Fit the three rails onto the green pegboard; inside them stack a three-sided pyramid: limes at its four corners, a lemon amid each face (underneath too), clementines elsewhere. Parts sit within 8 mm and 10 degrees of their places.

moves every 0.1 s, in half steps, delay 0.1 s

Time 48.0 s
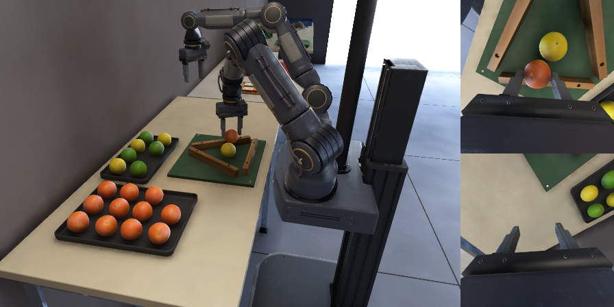C528 R461597600500600500433500426068e538534588 L500639549500600500405500468052e509538484

L501530496502500500507
L501516496
hold
hold
hold
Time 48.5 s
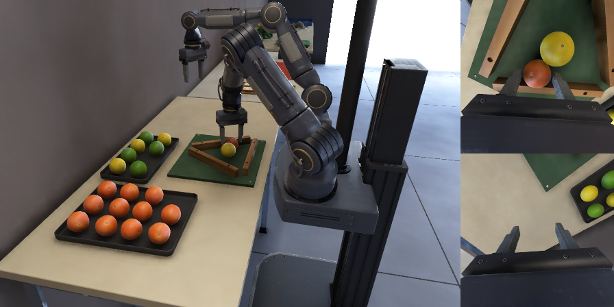C528 R461597600500600500433500426068e538534588 L500643549500600500405500469059e508539485

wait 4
L501500496
hold
hold
hold
L502476498
L497456492500500500508
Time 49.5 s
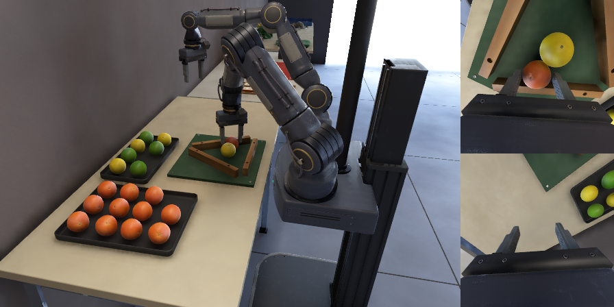C528 R461597600500600500433500426068e538534588 L500643549500600500405500468059e508539484

L479448466
L459458435500498500500
L442472411500492500500
L432488396500488500500
L429496390498484500500e491494420
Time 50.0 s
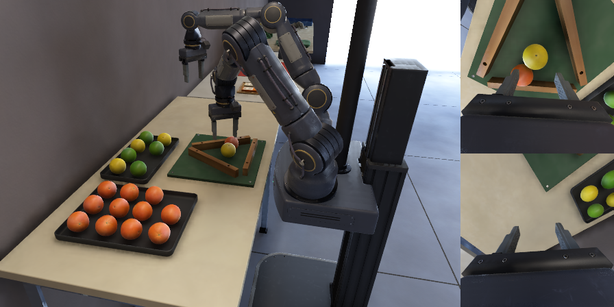C528 R461597600500600500433500426068e538534588 L490633534500600501406500465067e508533468

L429496390498482500500
L429496390500482500500
L429498390500482500500
L429498390498482500500
L427498391498482500500
